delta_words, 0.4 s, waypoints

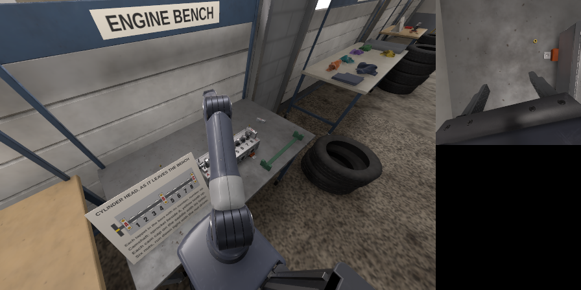R -12 636 787, 14 97 21, 83 0 -56, 84. Base. Head -40 48. Camera 778, 0 74 67, 100 0 0

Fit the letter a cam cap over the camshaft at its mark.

R left 2 near 2 tipaway 0 B496485500 E501500
